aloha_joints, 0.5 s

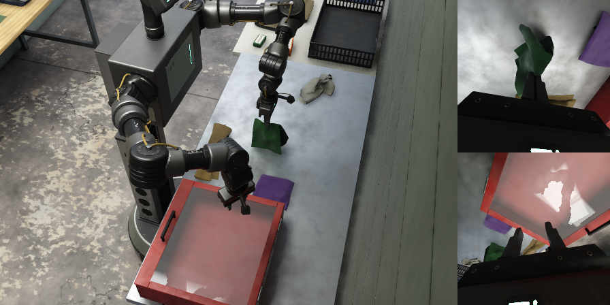R joints 119 51 -126 107 -68 24 2, 476 -360 240, -9 17 -98, -61 -79 -8, 46. L joints 97 18 -111 117 -66 -3 9, 433 107 135, 0 -8 -100, 3 -100 8, 2. Torso joints 839. Base. Camera 798 -1168 1545, -25 59 -77, 93 36 -3
[1.693, 0.317, -1.933, 2.046, -1.149, -0.055, 0.151, 0.02, 2.086, 0.886, -2.191, 1.862, -1.195, 0.425, 0.026, 0.42, 0.839, 0.000, 0.000, 0.000]

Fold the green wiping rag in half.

[1.713, 0.321, -1.907, 2.101, -1.148, -0.051, 0.214, 0.00, 2.082, 0.886, -2.192, 1.863, -1.192, 0.422, 0.027, 0.42, 0.841, 0.000, 0.000, 0.000]
